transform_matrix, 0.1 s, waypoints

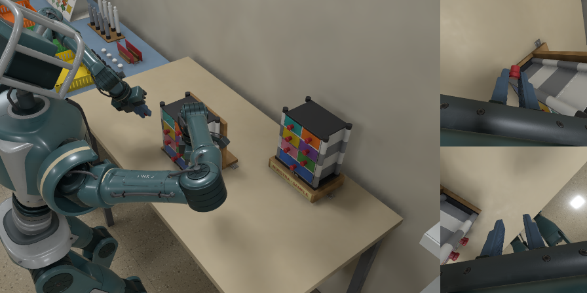R 379 -215 177, 0 -1 -100, -66 -76 1, 31. L 421 158 144, 53 -6 -84, 61 -66 44, 16. Base. Camera -139 -985 1088, 47 59 -66, 79 -61 2
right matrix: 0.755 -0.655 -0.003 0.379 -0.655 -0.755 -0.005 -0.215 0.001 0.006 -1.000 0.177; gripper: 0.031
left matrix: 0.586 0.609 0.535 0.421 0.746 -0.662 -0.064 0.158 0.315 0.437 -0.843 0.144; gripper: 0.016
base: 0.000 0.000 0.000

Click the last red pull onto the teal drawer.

right matrix: 0.759 -0.651 -0.002 0.379 -0.651 -0.759 -0.002 -0.216 0.000 0.003 -1.000 0.177
left matrix: 0.736 0.152 0.660 0.391 0.225 -0.974 -0.027 0.060 0.639 0.168 -0.751 0.176; gripper: 0.001
base: -0.001 0.000 0.000
